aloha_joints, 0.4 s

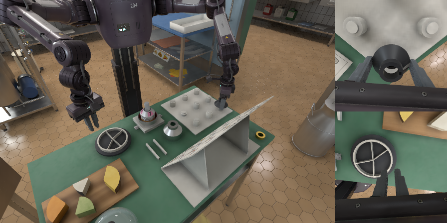R joints 114 45 -127 83 -72 18 104, 550 -322 1007, 1 0 -100, 39 -92 1, 13. L joints 96 37 -124 68 -62 15 -7, 579 312 897, 0 0 -100, -76 65 0, 71. Torso joints 787. Base. Camera 1103 -301 1505, -66 36 -67, 48 88 0
[1.669, 0.638, -2.165, 1.185, -1.091, 0.259, -0.115, 0.64, 1.983, 0.779, -2.218, 1.455, -1.248, 0.317, 1.812, 0.12, 0.787, 0.000, 0.000, 0.000]

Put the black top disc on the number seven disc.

[1.759, 0.612, -2.080, 1.402, -1.196, 0.207, 0.257, 0.52, 1.987, 0.778, -2.217, 1.454, -1.253, 0.321, 1.810, 0.12, 0.785, 0.000, 0.000, 0.000]
